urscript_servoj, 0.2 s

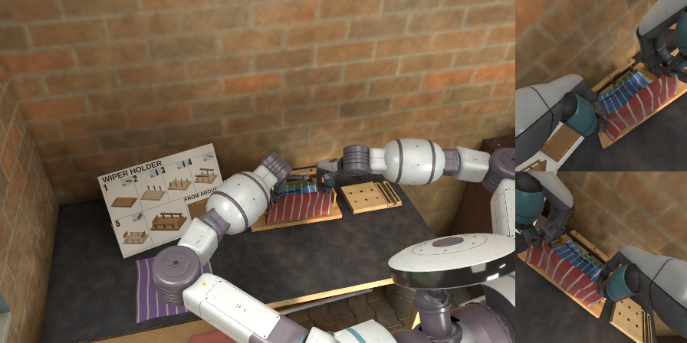R joints 137 41 -95 108 63 -75 71, 805 -82 167, 4 0 -100, 100 1 3, 0, tips 23 59 151, 30 77 154, 6 56 152. L joints 133 42 -90 101 68 -67 48, 842 99 166, 3 1 -100, -96 27 -3, 0, tips 23 -44 152, 29 -64 154, 6 -60 154. Torso joints 296. Base. Camera -265 565 1261, 73 -26 -63, -35 -94 -1
servoj([2.3974, 0.7072, -1.6596, 1.8805, 1.0969, -1.3152, 1.2445]) # right
rq_move(255) # right
set_thumb([0.023, 0.059, 0.151]) # right
set_index([0.030, 0.077, 0.154]) # right
set_middle([0.006, 0.056, 0.152]) # right
servoj([2.3163, 0.7393, -1.5691, 1.7606, 1.1863, -1.1662, 0.8370]) # left
rq_move(255) # left
set_thumb([0.023, -0.044, 0.152]) # left
set_index([0.029, -0.064, 0.154]) # left
set_middle([0.006, -0.060, 0.154]) # left
set_torso([0.296])
set_base([0.000, 0.000, 0.0000])

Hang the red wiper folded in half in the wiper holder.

servoj([2.4010, 0.6966, -1.6772, 1.8375, 1.0754, -1.2769, 1.2294]) # right
set_thumb([0.024, 0.076, 0.143]) # right
set_index([0.030, 0.066, 0.150]) # right
set_middle([0.007, 0.053, 0.150]) # right
servoj([2.3064, 0.7185, -1.5664, 1.7125, 1.1663, -1.1336, 0.8205]) # left
set_thumb([0.024, -0.058, 0.148]) # left
set_index([0.029, -0.055, 0.151]) # left
set_middle([0.006, -0.055, 0.151]) # left
set_torso([0.295])
set_base([0.000, 0.000, 0.0002])
